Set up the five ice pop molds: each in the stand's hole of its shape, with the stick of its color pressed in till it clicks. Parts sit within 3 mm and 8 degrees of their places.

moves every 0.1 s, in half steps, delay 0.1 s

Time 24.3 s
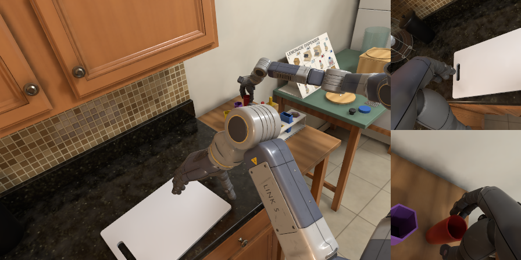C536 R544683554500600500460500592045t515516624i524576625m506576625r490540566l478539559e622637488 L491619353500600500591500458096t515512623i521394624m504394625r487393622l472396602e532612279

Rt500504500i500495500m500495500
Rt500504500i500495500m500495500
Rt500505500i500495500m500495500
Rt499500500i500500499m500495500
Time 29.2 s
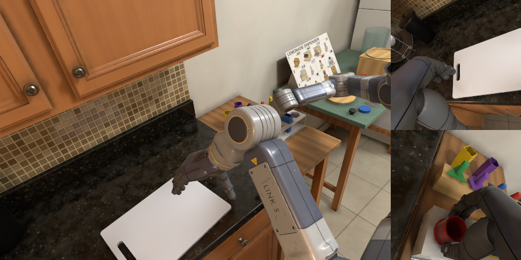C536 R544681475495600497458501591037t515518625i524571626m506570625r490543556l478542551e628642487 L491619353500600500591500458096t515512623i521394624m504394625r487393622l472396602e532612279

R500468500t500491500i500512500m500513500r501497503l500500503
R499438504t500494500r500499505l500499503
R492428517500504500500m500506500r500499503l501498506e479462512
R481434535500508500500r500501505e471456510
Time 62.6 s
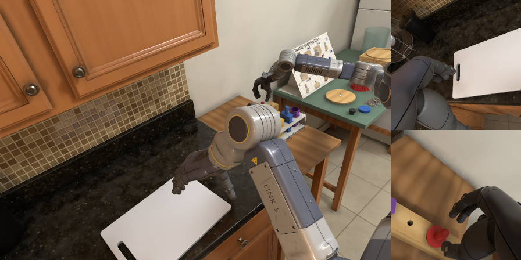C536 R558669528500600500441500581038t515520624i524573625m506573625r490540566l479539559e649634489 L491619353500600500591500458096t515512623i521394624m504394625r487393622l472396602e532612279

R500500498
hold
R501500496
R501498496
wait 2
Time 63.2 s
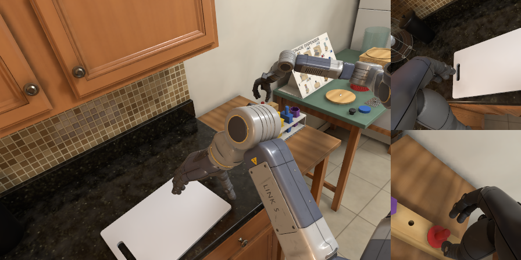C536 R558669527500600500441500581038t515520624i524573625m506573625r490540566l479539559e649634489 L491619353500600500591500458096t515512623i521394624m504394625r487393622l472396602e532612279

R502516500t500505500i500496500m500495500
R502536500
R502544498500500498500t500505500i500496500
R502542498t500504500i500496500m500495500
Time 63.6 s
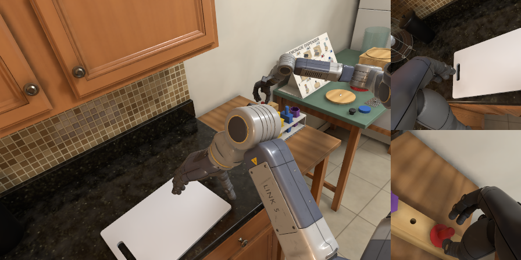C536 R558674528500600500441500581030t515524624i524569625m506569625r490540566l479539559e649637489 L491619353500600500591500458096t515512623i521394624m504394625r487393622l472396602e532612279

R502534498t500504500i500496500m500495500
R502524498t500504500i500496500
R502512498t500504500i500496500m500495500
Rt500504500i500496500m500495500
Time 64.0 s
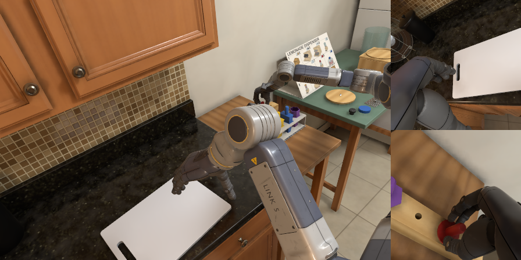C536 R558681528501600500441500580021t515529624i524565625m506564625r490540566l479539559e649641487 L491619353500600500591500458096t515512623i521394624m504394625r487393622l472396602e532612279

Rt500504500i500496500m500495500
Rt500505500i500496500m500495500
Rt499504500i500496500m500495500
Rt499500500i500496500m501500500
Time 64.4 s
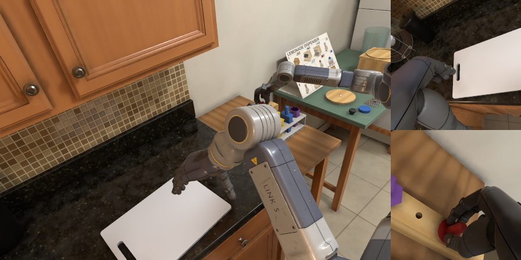C536 R558681528501600500441500581011t516533625i524559625m506559626r490540566l479539559e649641487 L491619353500600500591500458096t515512623i521394624m504394625r487393622l472396602e532612279

Ri500496500
Ri500495500m500501499
Ri500495500
R500492498t500502500i500498500m500499500
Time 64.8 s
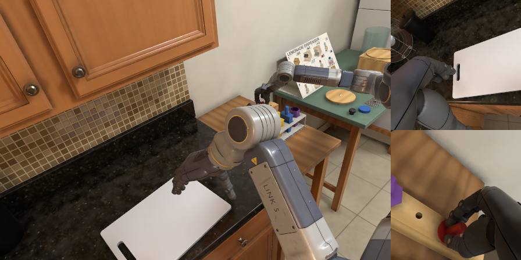C536 R558681528501600500441500581011t515531625i524555626m506559625r490540566l479539559e649641487 L491619353500600500591500458096t515512623i521394624m504394625r487393622l472396602e532612279

R500464498t501507498i499499499m500497499e498476510
R502432498t501508498r500500497l500500498e497460516
R502408498i499499499l501500497e492454517
R500402490t501507498i499497499m500496499r500500497e489452516
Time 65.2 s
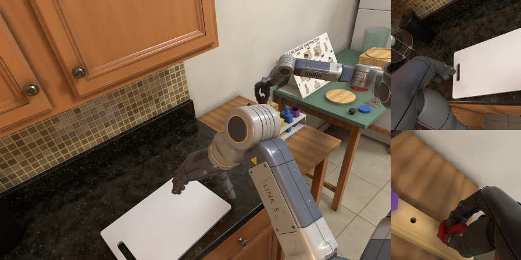C536 R558671528501600500441500581009t515533624i524555625m506559625r490540564l478539558e649637489 L491619353500600500591500458096t515512623i521394624m504394625r487393622l472396602e532612279

R493416466t501508498i499496498m500496498r500500497l501501498e487458514
R484436438l501501498e483468511
R477454414i499496499r500500497l500500498e476476509
R474464401r500500497l500500498e470482508
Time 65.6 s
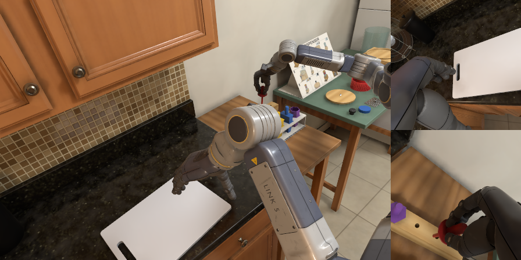C536 R555655518500600500441500581008t515534624i523555625m507559625r490540561l479540555e647628492 L491619353500600500591500458096t515512623i521394624m504394625r487393622l472396602e532612279

R475470395t501509498m499495499l500500498e464486507
R473474392t501510497i499495498m499495498r500501498l500501498e452484506
R473478392500498500500t501511497m499494498r500501498l500501498e442482504
R473484394e438482503
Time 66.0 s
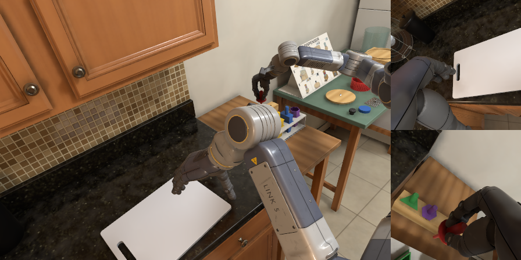C536 R549648492500600501440499580007t515534624i523555625m506558625r490541558l478541552e636623493 L491619353500600500591500458096t515512623i521394624m504394625r487393622l472396602e532612279

R476500401r500501499l500501499e435490499
R479516414r500501499l500501499e444502496
R487534444e466516495
R496544473e487522495
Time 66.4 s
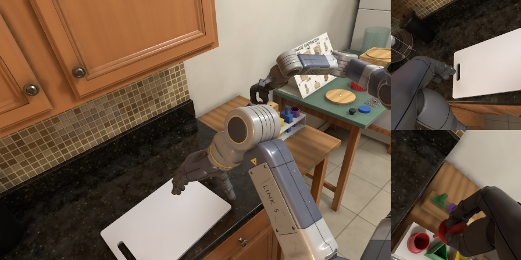C536 R544650475500600501440499580007t515534624i523555625m506558625r490542557l478542551e626622493 L491619352500600500591500458096t515512623i521394624m504394625r487393622l472396602e532612279

R500528492t500511496r499502499
R502508498
R502500500t500509498i499496499m500495498
Rt500507498i500497499m500496498
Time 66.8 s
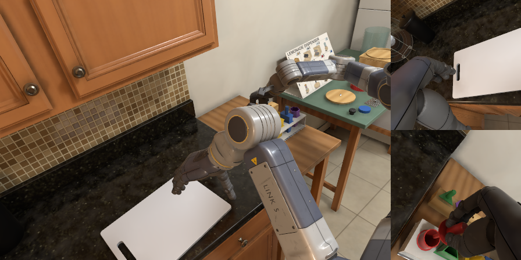C536 R544655473500600500440500580007t515534624i523555625m506558625r490543556l478542551e624625492 L491619353500600500591500458096t515512623i521394624m504394625r488393622l472396602e532612279

hold
hold
R504498501
hold
R504498501
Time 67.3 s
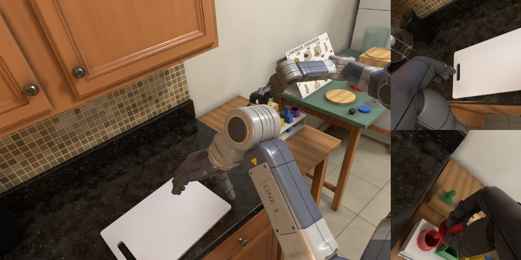C536 R544655474500600500440500580007t514534624i524554625m506559625r490543556l478542551e625625492 L491619353500600500591500458096t515512623i521394624m504394625r487393622l472396602e532612279

hold
hold
R500504498502512500500
R500512498504522499500
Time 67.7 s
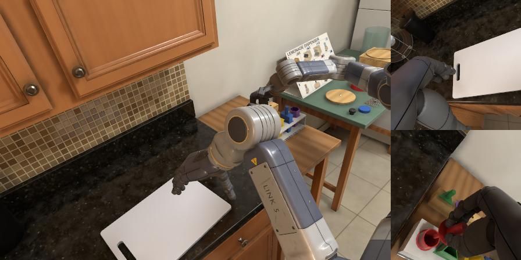C536 R544655474500600501441500581007t514534624i524554625m506559625r490543556l478542551e625625492 L491619353500600500591500458096t515512623i521394624m504394625r487393622l472396602e532612279

R500528498505516497500
R502542498
R504550499e509522498
R504550501e511520498
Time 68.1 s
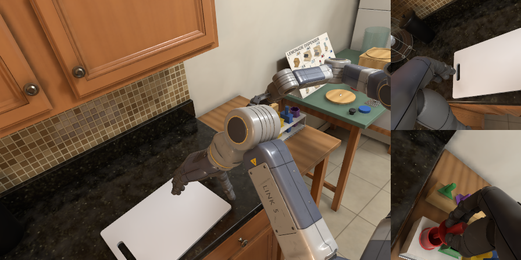C536 R544663473502600503449499586007t514534624i524554625m506559625r490543556l478542551e621627491 L491619352500600500591500458096t515512623i521394624m504394625r487393622l472396602e532612279

R502542500
R502534500
R502526500500500502500
R502522498498500502500
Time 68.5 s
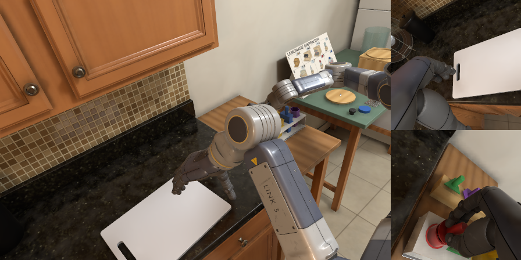C536 R544672474502600503449499586007t514534624i524554625m506559625r490543556l478542551e623631490 L491619353500600500591500458096t515512623i521394624m504394625r487393622l472396602e532612279

R502518498496500501500
R502518500495500503500
R502528500t501508498i499497499m500495498
R504534499t502510497
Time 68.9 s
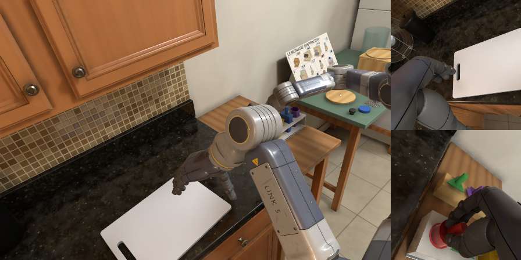C536 R544674473499600500449499586007t514534624i524554625m506558625r490543556l478542551e625634490 L491619352500600500591500458096t515512623i521394624m504394625r488393622l472396602e532612279

R502536500t502511497i499496498
R502534502
R502520502e500496502
R502502502
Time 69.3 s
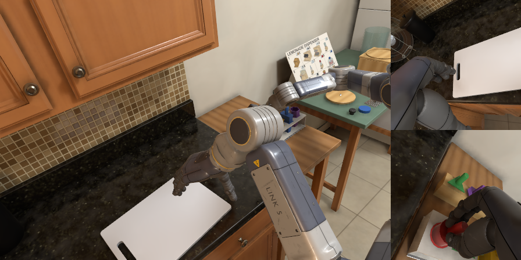C536 R544674473499600500449500586007t514535624i524554625m506559625r490543556l478542551e625634490 L491619352500600500591500458096t515512623i521394624m504394625r487393622l472396602e531612279

R502482500
R504466499
R505468497t501507498i499498499m500496498
R505484497
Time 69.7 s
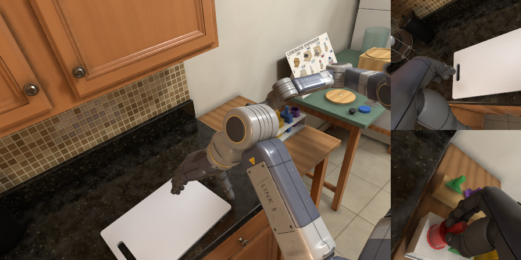C536 R544670474500600500449500586007t515535624i524554625m506559625r490543556l478542551e624632491 L490619353500600500591500458096t515512623i521394624m504394625r488393622l472396602e531612279

hold
hold
hold
hold
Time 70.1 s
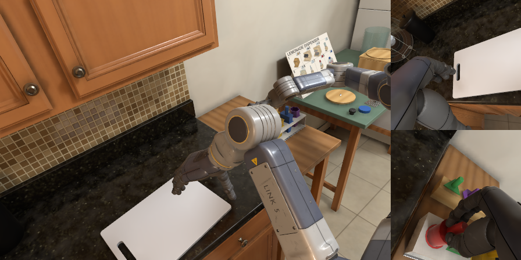C536 R544669474500600500449500586007t515535624i524555625m506559625r490543556l478542551e624632491 L491619353500600500591500458096t515512623i521394624m504394625r487393622l472396602e532612279

hold
R502518498t500505499m500496499
R500536500t500502500i500499500m500499500
R500528500t500499500i500501500m500501500
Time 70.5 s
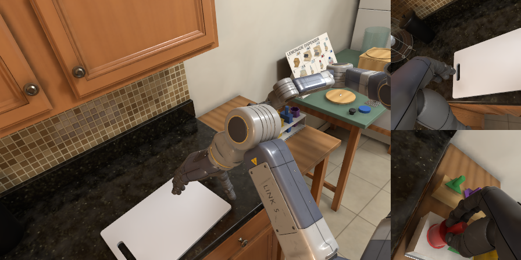C536 R544672473500600500449500586008t515534624i524555625m506559625r490543556l478542551e625633490 L491619352500600500591500458096t515512623i521394624m504394625r487393622l472396602e532612279

Rt500498500i500502500m500502500
Rt500497500i500504500m500504500
R502498500t500495500i500505500m500505500
R502468500t501487500i500514500m500511500r500499502l500499501e493478505
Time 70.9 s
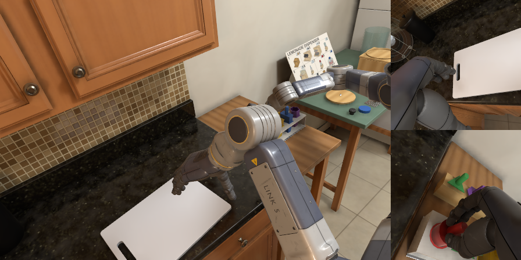C536 R543674474500600500449500586014t514532624i524559625m506563625r490543556l478542551e625634490 L491619352500600500591500458096t515512623i521394624m504394625r487393622l472396602e532612279

R500438502t501485500i500514501m500510500r500498506l501498505e486464507
R491436512500502500500t500491500r500498504l500498504e482464507
R482454529500506500500t500497500r500499507l501498506
R462482555500508500500t500501500r500499505
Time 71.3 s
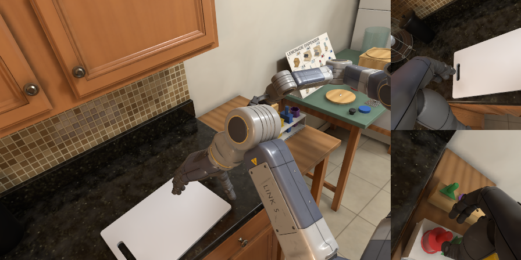C536 R541662477500600500451500587038t515519624i524572626m506573625r490541561l478539556e622627491 L491619352500600500591500458096t515512623i521394624m504394625r487393622l472396602e532612279

R445508578500512500500i500501500r500499505l501500504
R439524589500514500500r500500502l501500502e467494493
R439530585502514500500r500500501
R451526569502512502500
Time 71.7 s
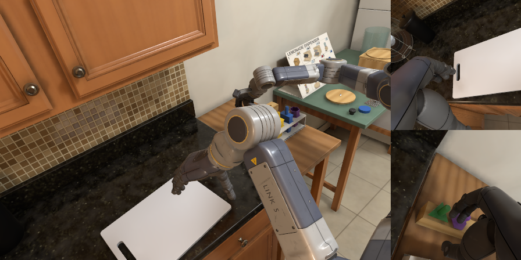C536 R530665493501600499458501591037t515520624i524573626m506573625r490540566l479539559e617626490 L491619353500600500591500458096t515512623i521394624m504394625r487393622l472396602e532612279

R465520550502508502500
R484510529
R496502509502502500500
hold
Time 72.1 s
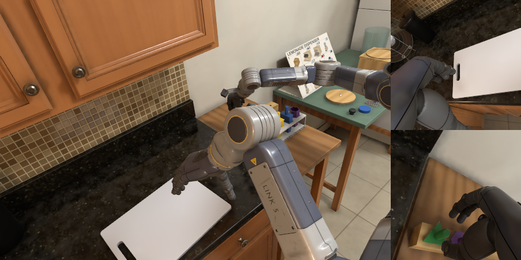C536 R523669502501600500463500593037t515520624i524573626m506573625r490540566l479539559e611627488 L491619353500600500591500458096t515512623i521394624m504394625r487393622l472396602e532612279

hold
R502518498500500502500t500504500i500495500m501496500
R504538499i500494500m501495500
R504546501t500504500i500494500e503518496
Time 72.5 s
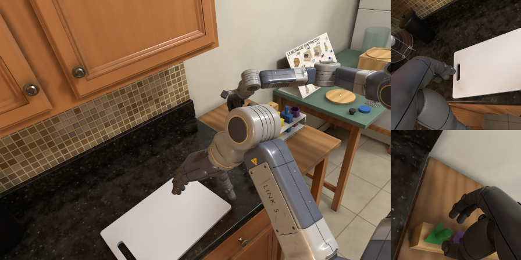C536 R523673502500600500463500593032t515523624i524569626m507570625r490540566l479539559e611629488 L491619352500600500591500458096t515512623i521394624m504394625r487393622l472396602e532612279

R502544500t500504500i500494500m500495500
R502536498i500494500m500495500
R502524498t500503500i500494500m500495500
R502512498t500504500i500494500m500495500
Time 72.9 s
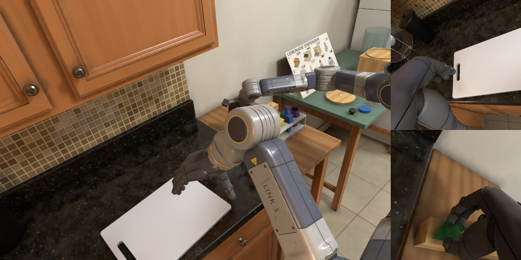C536 R523681502500600500463500593021t515527624i524562626m507564625r490540566l479539559e612633487 L491619353500600500591500458096t515512623i521394624m504394625r487393622l472396602e532612279

Ri500494500m500495500
Rt500504500i500493499m500495500
Rt500504500i500493499m500495500
Rt500504500i499494500m500495500
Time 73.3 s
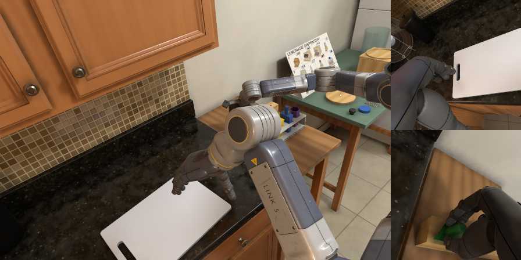C536 R523681502500600500463500593012t515530624i524556626m507559625r490540566l479539559e612633487 L491619352500600500591500458096t515512623i521394624m504394625r487393622l472396602e532612279

Rt500499500i499495500m500495500
Rt500502499i499499499m500499499
Rt500507498i499498498m499498498r500500499l500500499
R502500498t501512497i499497498m499497498r500500497l500500498
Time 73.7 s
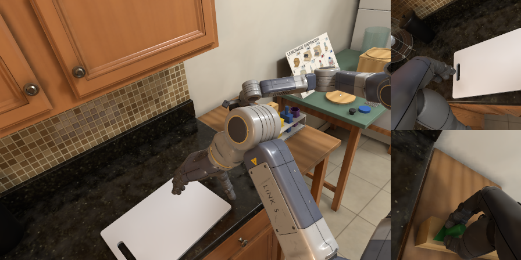C536 R523681502500600500463500593010t515530624i524553626m507556625r490540566l479539559e612633487 L491619353500600500591500458096t515512623i521394624m504394625r487393622l472396602e532612279

R502494498t501513497i499495498m499495498l501500497
R502468500r500500497
R502436500i499494498m500494497r500500497l501501497
R502414500e492454509
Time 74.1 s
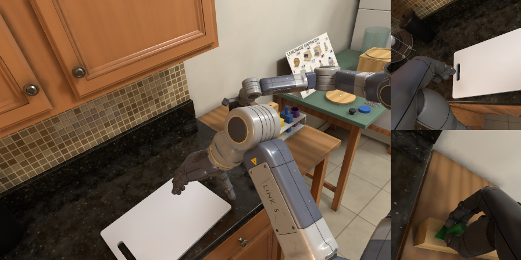C536 R523675502500600500463500593007t515533624i524554625m506557625r490540562l479539556e612630488 L491619353500600500591500458096t515512623i521394624m504394625r487393622l472396602e532612279

R505406497r500500497l500500498e492448509
R521416486t500510497r500501497l500500498e506458509
R542434474
R565450462500502500500
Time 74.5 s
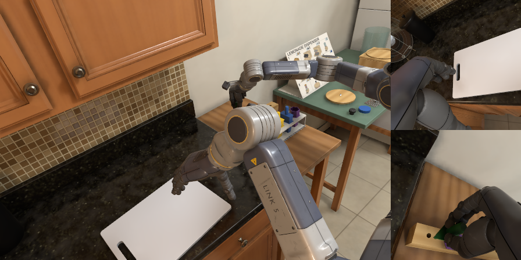C536 R527657499500600500463500593007t515533624i524553625m506557625r490541559l479540553e614621490 L491619352500600500591500458096t515512623i521394624m504394625r487393622l472396602e532612279

R579462453r500501498l500501498
R586470449e547500510
R587478447e547494508
R580490451r500501499l500501499e549478508
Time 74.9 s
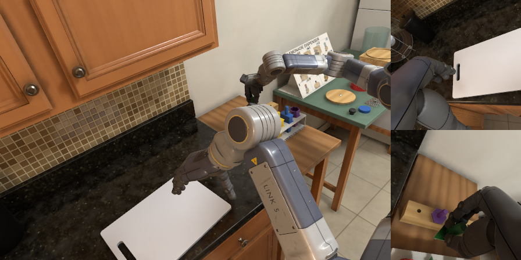C536 R545650488499600501464499593007t515533624i524553625m506557625r490542557l478541552e625621493 L491619353500600500591500458096t515512623i521394624m504394625r487393622l472396602e532612279

R568504457498502498500e545462507
R547522471e536468505
R523534486e520496502
R507526495e502508498
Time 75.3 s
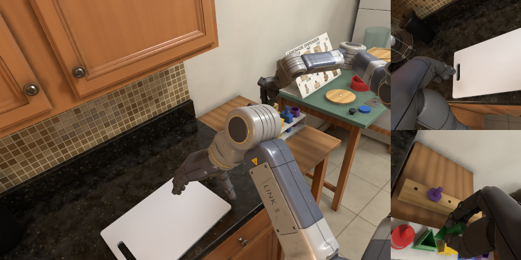C536 R555654482500600500464500593007t515533624i524553625m506557625r490542556l478541551e633616494 L491619352500600500591500458096t515512623i521394624m504394625r487393622l472396602e532612279

hold
hold
hold
R504514501502496502500
